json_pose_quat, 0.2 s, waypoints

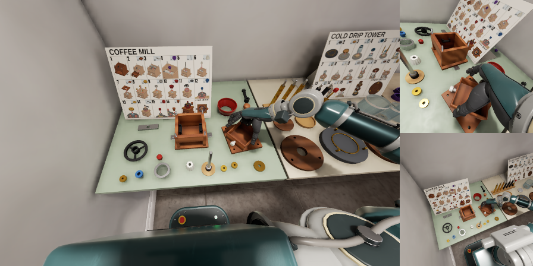R 397 -188 77, -22 26 -94, 77 63 -1, 96, tips 15 -11 123, 23 106 124, 6 106 125, -10 40 66, -22 39 59. Base. Camera 122 -9 518, 54 -3 -84, -7 -100 0
{"arm": {"position": [0.397, -0.188, 0.077], "rotation": [0.159, -0.423, -0.889, -0.070], "gripper": 0.096, "thumb": [0.015, -0.011, 0.123], "index": [0.023, 0.106, 0.124], "middle": [0.006, 0.106, 0.125], "ring": [-0.010, 0.040, 0.066], "little": [-0.022, 0.039, 0.059]}, "base": [0.000, 0.000, 0.000]}

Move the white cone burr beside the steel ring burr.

{"arm": {"position": [0.397, -0.173, 0.095], "rotation": [0.165, -0.350, -0.920, -0.058], "gripper": 0.081, "thumb": [0.015, 0.004, 0.124], "index": [0.023, 0.096, 0.125], "middle": [0.006, 0.096, 0.125]}}
